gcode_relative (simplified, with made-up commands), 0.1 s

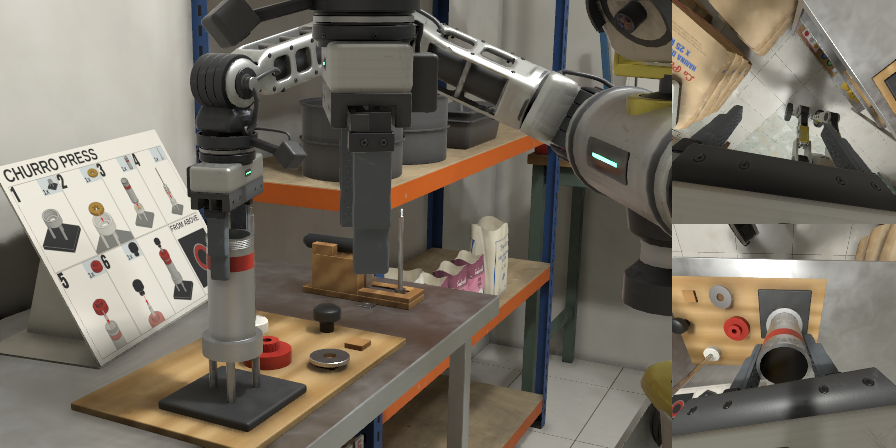R 503 -127 985, 0 -1 -100, 31 95 -1, 54. L 390 334 1134, 0 0 -100, 0 -100 0, 110. Base. Camera 440 917 1275, -6 -97 -23, -100 6 0

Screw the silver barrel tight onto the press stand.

T1 G91 G1 X-0.1 Y-0.8 Z-0.1 A0.0 B-0.1 C-12.9 S44.3
